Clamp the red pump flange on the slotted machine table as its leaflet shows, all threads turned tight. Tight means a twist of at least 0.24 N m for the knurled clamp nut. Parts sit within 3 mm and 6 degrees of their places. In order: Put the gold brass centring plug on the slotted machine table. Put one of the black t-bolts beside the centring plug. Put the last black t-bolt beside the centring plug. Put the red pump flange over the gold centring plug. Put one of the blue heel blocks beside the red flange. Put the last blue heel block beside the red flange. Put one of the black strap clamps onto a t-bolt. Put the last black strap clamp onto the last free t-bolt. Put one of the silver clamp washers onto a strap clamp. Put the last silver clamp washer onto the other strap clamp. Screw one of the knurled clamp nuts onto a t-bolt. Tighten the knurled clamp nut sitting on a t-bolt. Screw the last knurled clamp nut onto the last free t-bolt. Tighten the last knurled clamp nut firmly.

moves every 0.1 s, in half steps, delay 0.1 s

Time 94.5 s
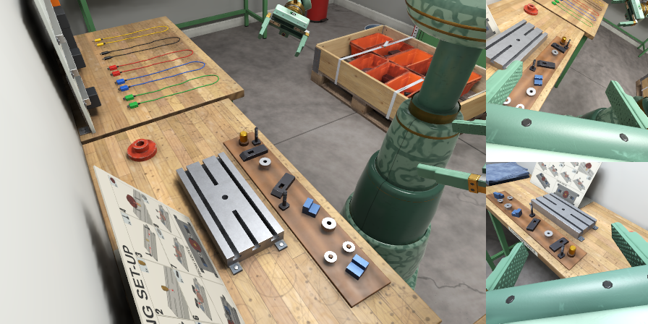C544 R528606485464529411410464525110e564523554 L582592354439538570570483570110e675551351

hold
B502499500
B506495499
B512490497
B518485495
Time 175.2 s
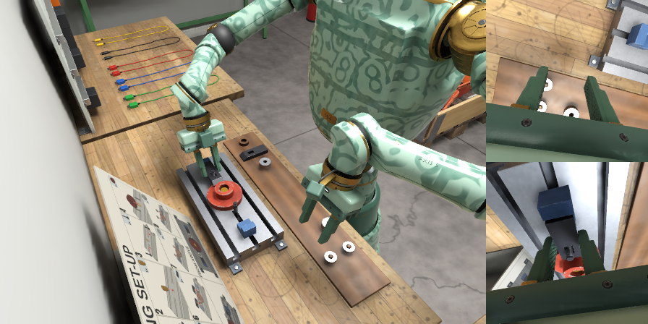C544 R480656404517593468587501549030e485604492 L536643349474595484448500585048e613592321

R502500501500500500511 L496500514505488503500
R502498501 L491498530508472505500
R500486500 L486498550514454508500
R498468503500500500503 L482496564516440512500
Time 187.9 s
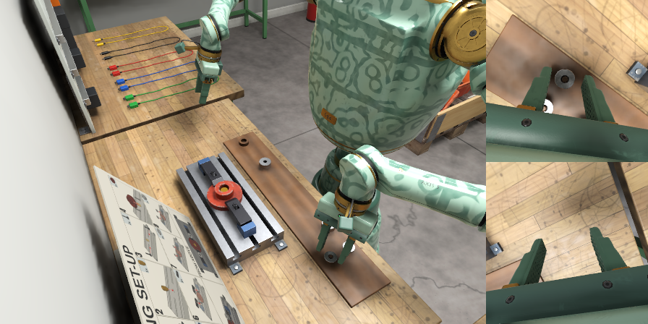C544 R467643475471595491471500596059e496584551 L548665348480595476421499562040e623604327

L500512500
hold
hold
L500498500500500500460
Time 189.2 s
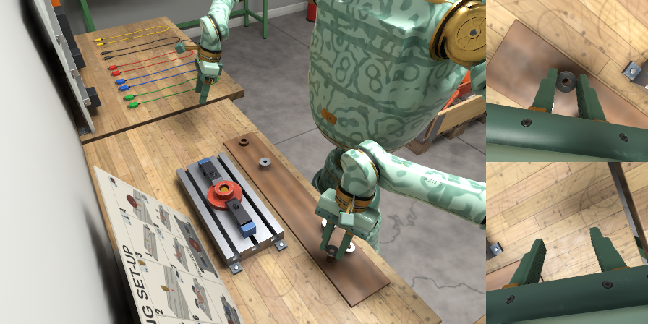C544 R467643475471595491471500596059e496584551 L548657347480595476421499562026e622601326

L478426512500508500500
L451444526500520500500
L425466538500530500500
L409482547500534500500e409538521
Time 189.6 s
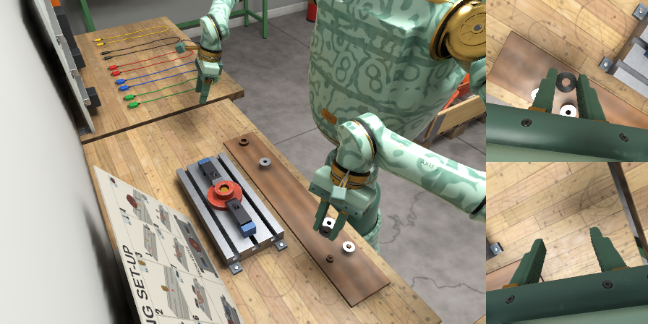C544 R467643475471595491471500596059e496584551 L541646351478595478428499569026e616599324

L406486550500536500500e408536527
L406492550499538502500
L407498551501538503500
L407502551501538503500
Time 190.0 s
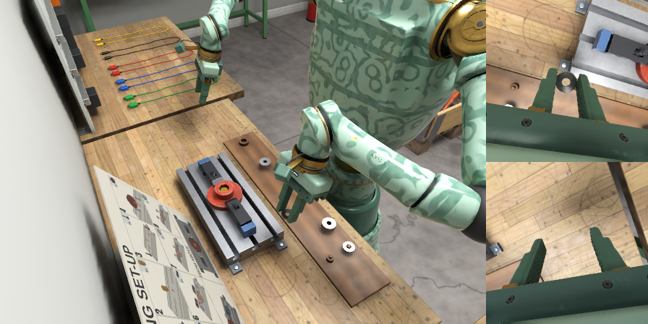C544 R467643475471595491471500596059e496584551 L521644361473595484448500586026e597606329

L407506551502538501500
L411508548499536502500
L419508544499532502500
L437508534501524503500
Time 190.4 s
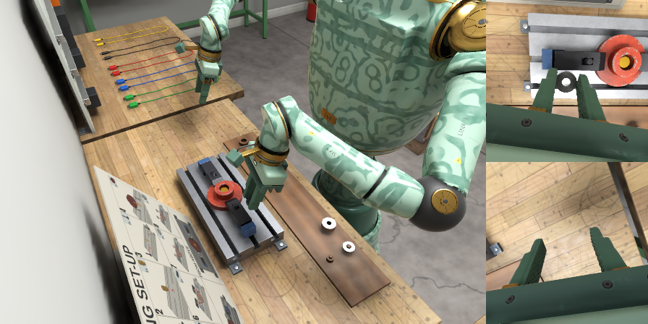C544 R466643475471595491471500596059e496584551 L502645371470595491472500596026e581610338

L457508523501518503500
L479508511
L493508503e499510509
L500506500e503510507
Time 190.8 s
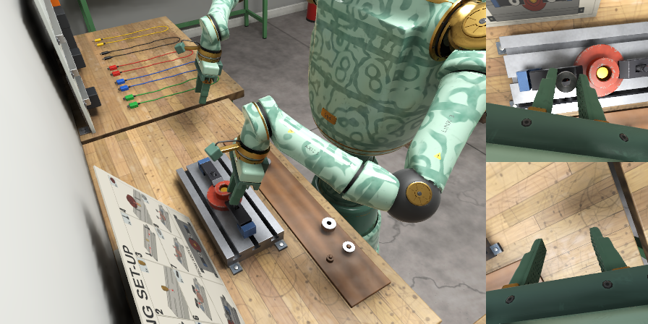C544 R466643475471595491471500596059e496584551 L494646376468595495483500599026e574611343

hold
hold
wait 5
L501508498
L501518498501500498500
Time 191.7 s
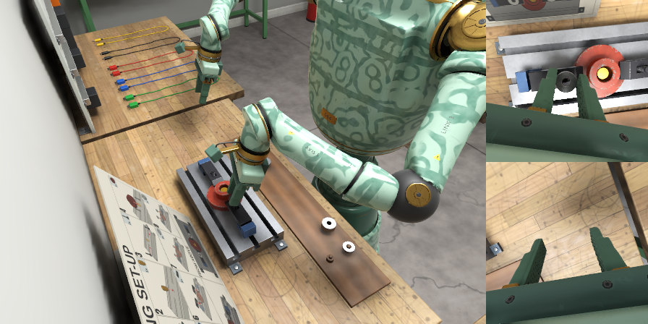C544 R466643475471595491471500596059e496584551 L494647375468594495483499598026e574612344

L501520498
L500516500
L502518501
L502518501
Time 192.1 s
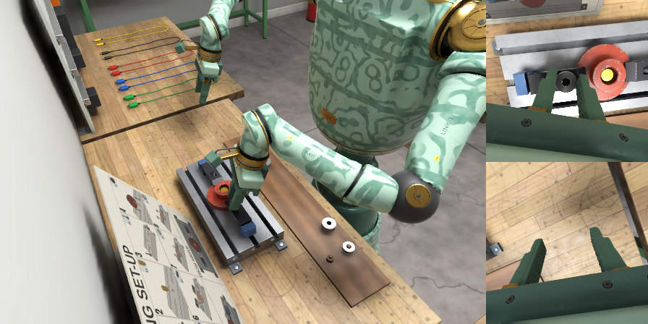C544 R466643475471595491471500596059e496584551 L494651375468595495483499598026e575614345

L501512498
hold
hold
hold
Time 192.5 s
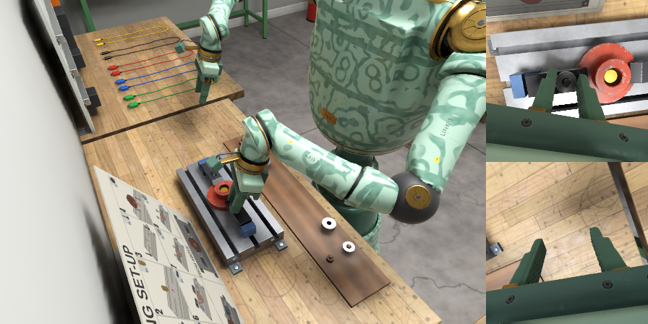C544 R466643475471595491471500596059e496584551 L494653375468595495483499598026e575614345

L500498500500500500513
hold
hold
L502500501
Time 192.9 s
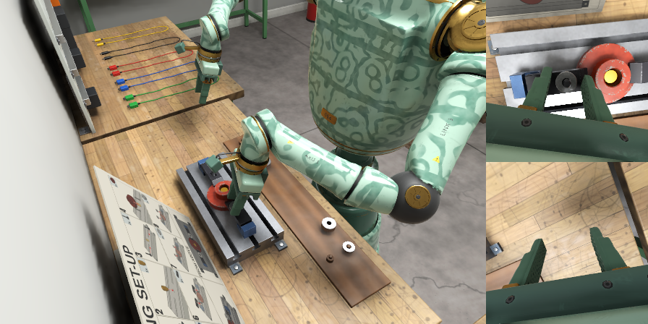C544 R466643475471595491471500596059e496584551 L494653375468595495483499598039e575614345

L502490501
L502474501
L518462494500502500500
L550460484500506500500
L580468474500510500503
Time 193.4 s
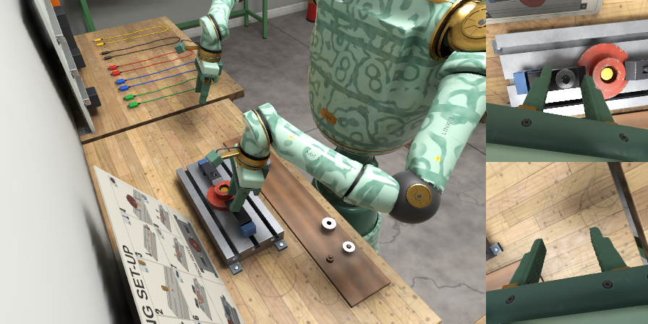C544 R466643475471595491471501596059e496584551 L497648374468595496484499599039e578611341

L597480469500512500500
L605490467500514500500
L608492466501514498500e609484457
L610496467501514498500
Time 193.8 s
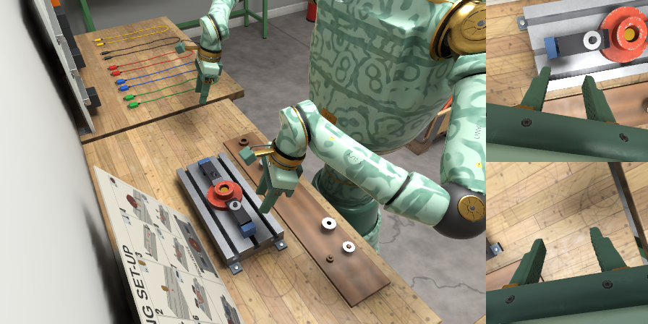C544 R467643475471595491471501596059e496584551 L516644368467594498492499600042e598608331

L610500467501512498500
L609504464500514500500
L606508462500514500500
L600514456500514500500
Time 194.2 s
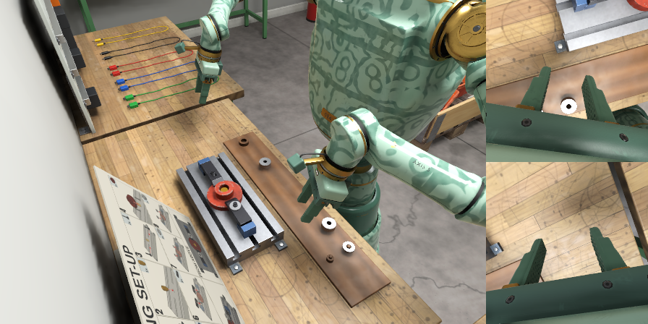C544 R467643475471595491471501596059e496584551 L539644361467594502502499600042e624598325

L592518446499512497500
L576530458499510497500
L555548487500506500500
L535554508500504500500
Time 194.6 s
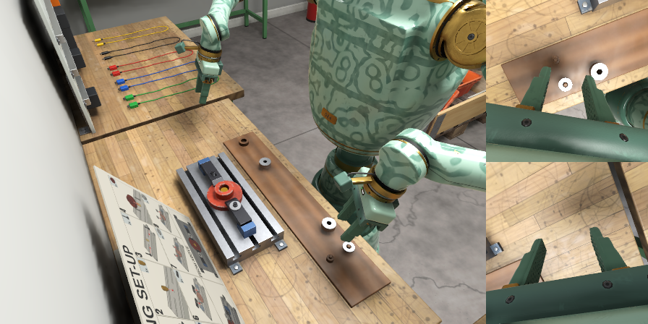C544 R467643475471595491471501596059e496584551 L555648352468595504509499600042e639583324

L519546514
L510530511
L504514505
hold
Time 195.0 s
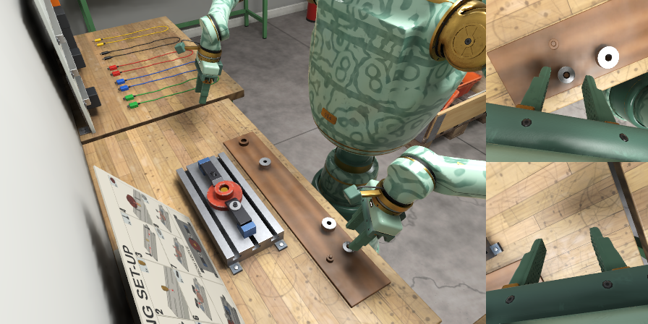C544 R467643475471595491471500596059e496584551 L560657354468595504511499599042e641583325

hold
hold
L499510502
L498522503
L496532502
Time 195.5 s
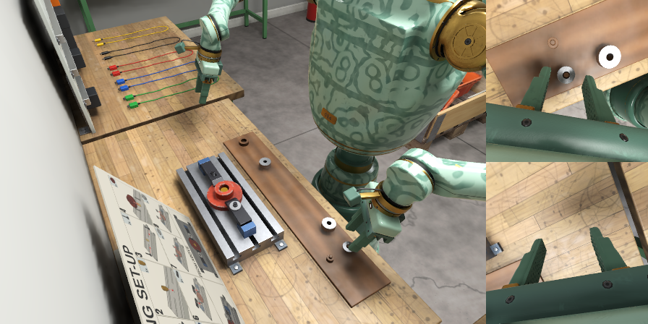C544 R467643475471595491471500596059e496584551 L560659354468595504511499599042e641584325

L494534501
L496530502
L499522502
L501512503
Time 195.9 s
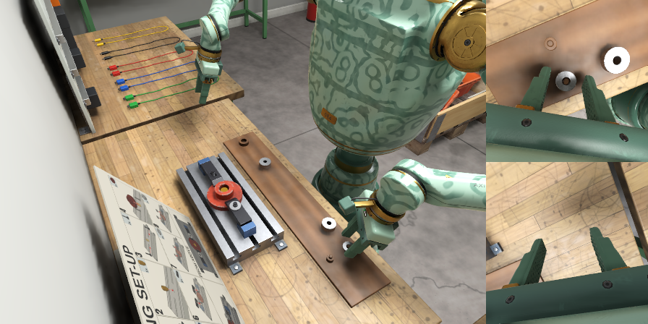C544 R467643475471595491471500596059e496584551 L559666355468595504511499599042e640589326

L500504500
hold
L500498500500500500460
L500498500500500500460
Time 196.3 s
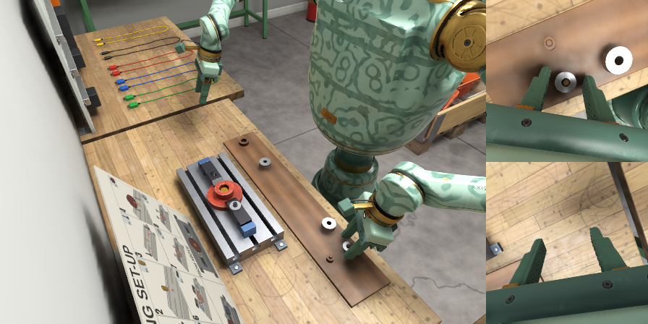C544 R467643475471595491471500596059e496584551 L559667355468595504511499599034e640591326

L500498500500500500466
hold
L500496500
L500484500
L500466500
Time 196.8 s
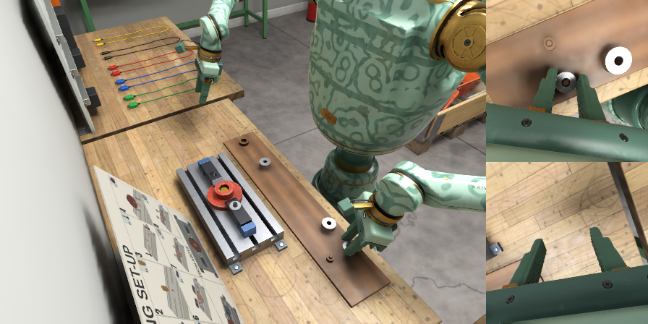C544 R467643475471595491471500596059e496584551 L559667355468595505511499599026e640591326

L501446498
L497432498
L484428492
L468434492502498501500
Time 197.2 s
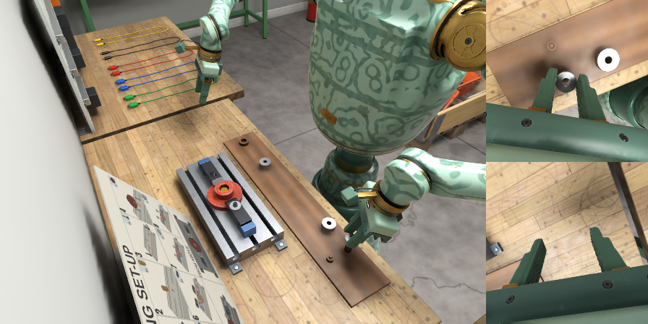C544 R467643475471595491471500596059e496584551 L558657354468595504511499599026e640584325

L446450511502494501500
L431466539500492500500
L425480564498490499500
L426488574500490500500
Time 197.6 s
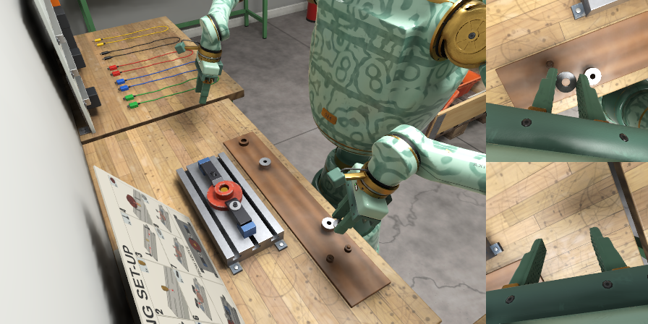C544 R467643475471595491471500596059e496584551 L547645358468595503507499600026e626597325

L421492571500490500500
L413492561499490502500
L409492556499490502500
L410494555500490500500
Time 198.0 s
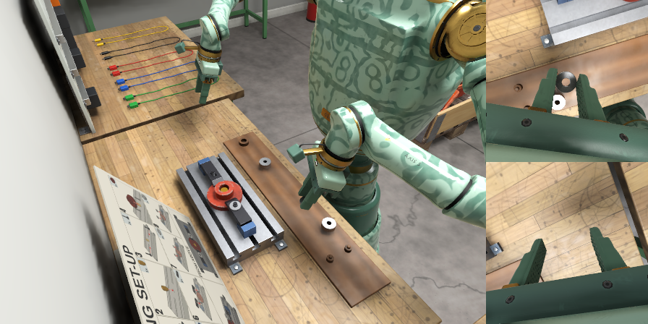C544 R467643475471595491471500596059e496584551 L529644372468595501499499600026e601609331

L410498555500490500500e391524550
L411500556499490502500e400520555
L410502557501488503500e407514560
L410504555502488501500e410508562
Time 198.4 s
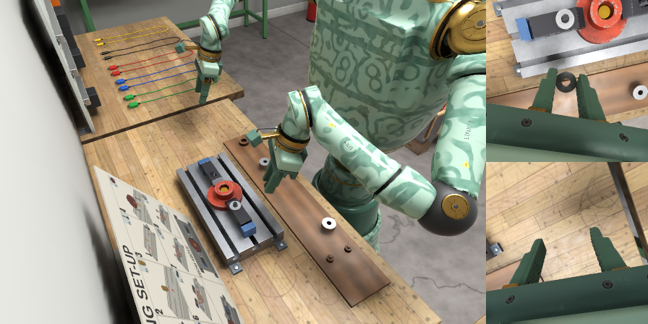C544 R467643475471595491471500596059e496584551 L510643384468595498492500600026e578613342

L410506555502490501500e417502566
L412508554499490502500e425498569
L415506551501490503500e432494571
L421506548501492503500
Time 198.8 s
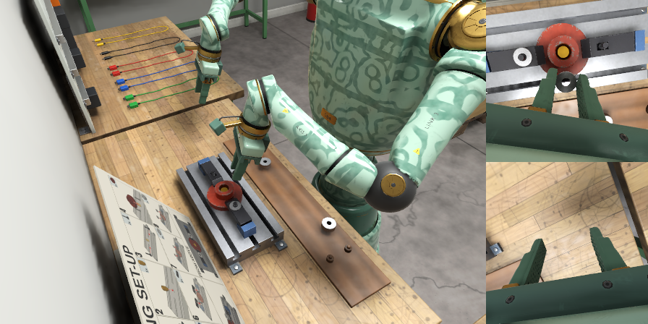C544 R466643475471595491471500596059e496584551 L494644394469595496485500599026e565613352

L440506536501494503500
L460506522501494503500
L479508511
L493508503
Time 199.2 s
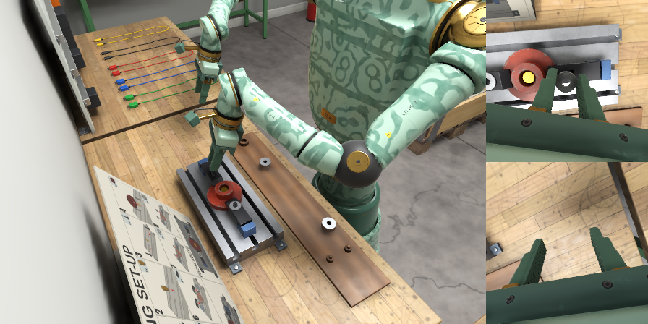C544 R466643475471595491471500596059e496584551 L480646402468595494480499598026e555610364

L500506500500500500500
hold
hold
L501500498
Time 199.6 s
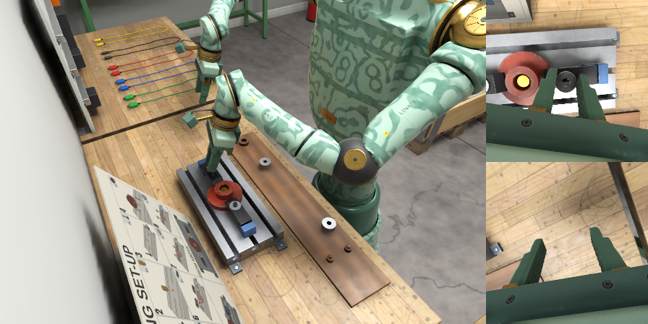C544 R466643475471595491471500596059e496584551 L480647403468595494480499598026e555611365

L501502498
L501510498
L501518498
L501518498
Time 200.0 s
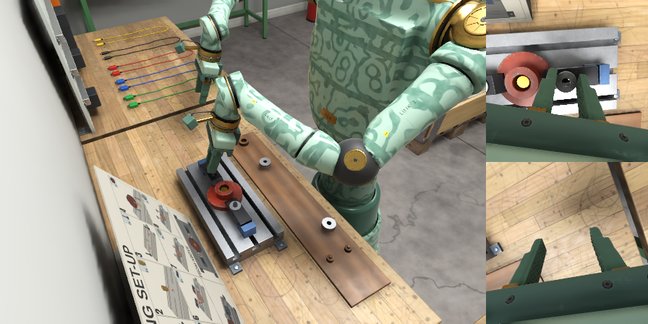C544 R466643475471595491471500596059e496584551 L480649402468595494480499598026e555611365

L501516498
L502518501
L503520499
L500512500
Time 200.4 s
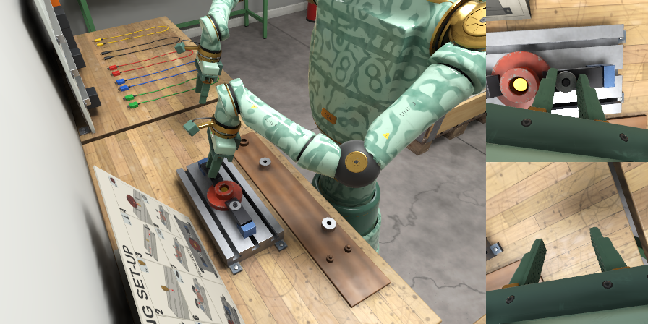C544 R466643475471595491471500596059e496584551 L480652402468595494480499598026e556612365

L500504500
hold
hold
L503498499500500500513
hold
